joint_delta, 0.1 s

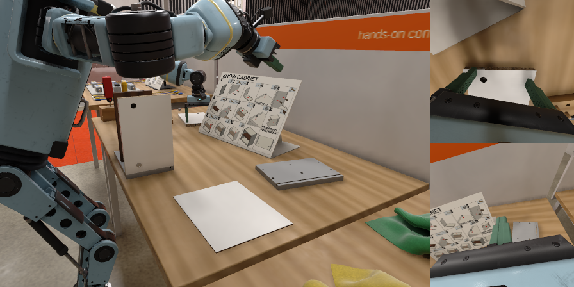R joints 96 76 -65 116 51 -51 45, 595 -390 1083, 86 7 -51, 8 -100 0, 0. L joints 96 23 -87 61 77 -78 -75, 612 194 788, 0 0 -100, -92 39 0, 105. Torso joints 428. Base. Camera 40 -1034 1139, 45 83 -33, 88 -48 1

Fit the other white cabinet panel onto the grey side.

R502498501499500497499500 L487541489590485513428501 B500500500
